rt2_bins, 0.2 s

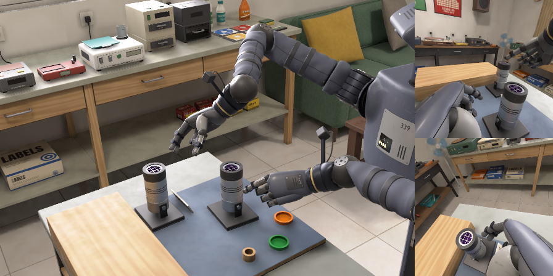R 635 -215 215, 64 38 -67, 27 -93 -26, 80, tips 14 -1 124, 23 94 126, 6 94 126, -10 41 66, -21 39 60. L 492 -42 147, 10 -72 -69, -98 5 -19, 58, tips 15 3 124, 15 -97 126, 6 -44 74, -10 -41 66, -21 -39 60. Camera 987 809 814, -33 -82 -47, -92 40 -5

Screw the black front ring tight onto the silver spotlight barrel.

0 129 127 129 129 125 131 42 128 128 128 128 128 128 128 128 128 128 128 128 128 128 128 128 128 128 128 128 128 100 128 128 128 128 128 128 128 128 128 128 128 128 128 128 128
